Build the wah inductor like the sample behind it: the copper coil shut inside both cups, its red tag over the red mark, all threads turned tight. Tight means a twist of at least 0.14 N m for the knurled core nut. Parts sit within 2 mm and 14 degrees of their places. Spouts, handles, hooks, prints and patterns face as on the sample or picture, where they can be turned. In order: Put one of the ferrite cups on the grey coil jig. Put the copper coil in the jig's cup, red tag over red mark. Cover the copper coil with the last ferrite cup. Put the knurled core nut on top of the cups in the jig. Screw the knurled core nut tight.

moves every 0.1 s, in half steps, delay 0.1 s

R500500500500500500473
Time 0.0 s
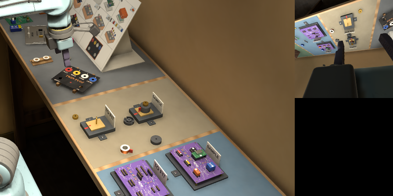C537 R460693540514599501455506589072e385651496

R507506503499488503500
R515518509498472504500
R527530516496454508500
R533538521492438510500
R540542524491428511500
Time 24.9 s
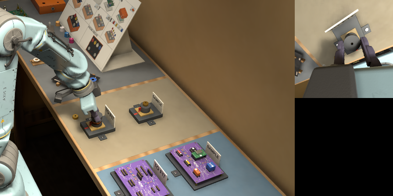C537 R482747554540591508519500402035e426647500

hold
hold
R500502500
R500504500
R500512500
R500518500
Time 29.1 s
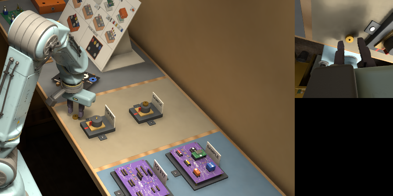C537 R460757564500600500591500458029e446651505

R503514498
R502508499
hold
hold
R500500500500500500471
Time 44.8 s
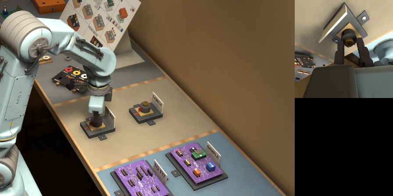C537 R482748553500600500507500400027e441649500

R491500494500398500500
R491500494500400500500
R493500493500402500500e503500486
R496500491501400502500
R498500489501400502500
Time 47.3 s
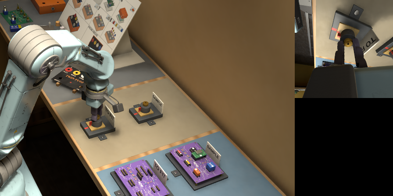C537 R481748548500600501552499585019e448651489

R496500505497608499500
R497500507497606499500
R500500507498604501500
R500500507500600500500
R502500506500600500500
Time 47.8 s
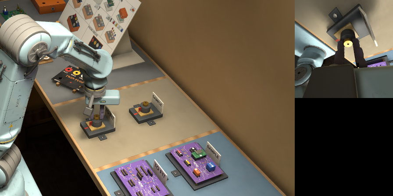C537 R480748550500600500600500501019e442649496

R503500505500598500500
R506500506498602501500
R507500503498602501500e506502506
R507500503499602498500
R508500502499604498500
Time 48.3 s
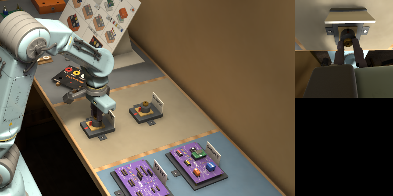C537 R480748552500600501559501419019e441649499

R509500499498602501500
R509500499498602501500
R509500496498606501500
R508500494497604499500
R507500493497606499500
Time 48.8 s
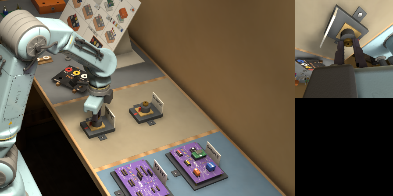C537 R483748552500600501465501406019e440649501

R506500491500604500500
R504500492500602500500
R503500491498604501500
R501500490498606501500
R501500490498604501500
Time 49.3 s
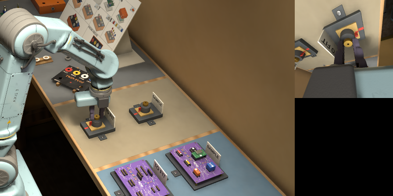C537 R484748551500600501402500478019e439649503

R498500489500604500500
R496500491500598500500
R497500492498576501500
R497500495498550501500
R498500497500524500500
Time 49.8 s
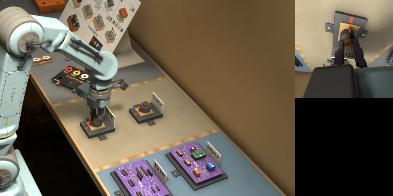C537 R484748549500600501422500563019e436648503

hold
R499500498500500500500
hold
hold
R499500498500498500510
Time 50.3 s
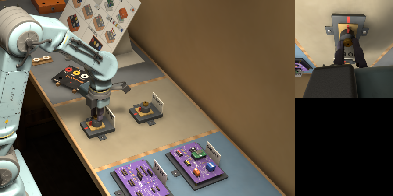C537 R484748548500600501430500572019e436648503

R499500498500498500509
hold
hold
R501500502500494500500
R506500501500474500500e511502495
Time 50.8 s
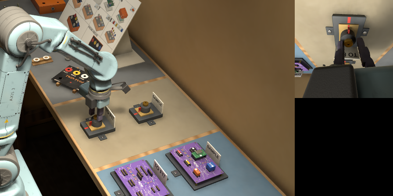C537 R483748548500600501430500571028e436648503

R508500502500450500500
R507500503500424500500
R503500508500404500500
R502500511500400500500
R501500512500396500500
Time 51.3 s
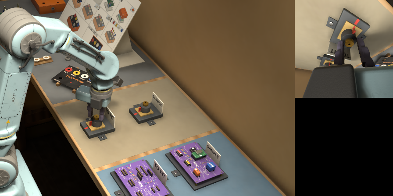C537 R485748549500600500403500524028e438649503

R498500511500398500500
R497500509500396500500
R497500509500396500500
R493500507500398500500
R490500507500398500500e511502491
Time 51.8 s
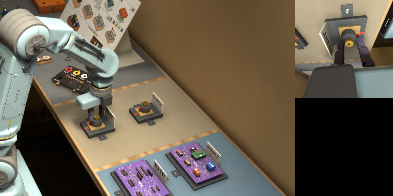C537 R484748552501600500427501432028e440649502

R489500505500398500500e509502489
R491500501498400501500
R488500501500398500500
R489500498501396502500
R489500495500398500500
